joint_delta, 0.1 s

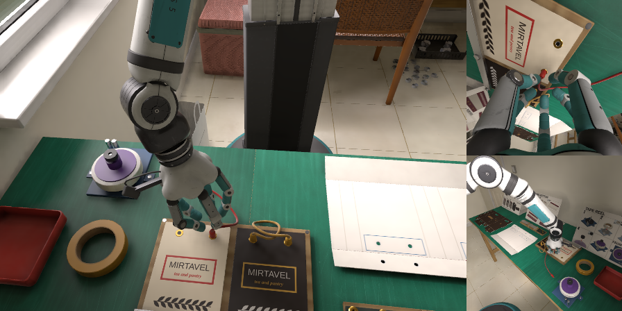R joints 34 66 81 -146 -36 -21, 605 -265 74, 20 26 -94, -76 65 1, 30, tips 0 -24 147, 24 -8 147, 13 19 147, -13 18 147, -22 -7 147. Torso joints 854. Base. Camera 929 -216 615, -66 1 -76, 5 100 -3

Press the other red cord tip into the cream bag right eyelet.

R532466585698548306500t500501500i498501499m500500500r500500500l500500500 B500500500
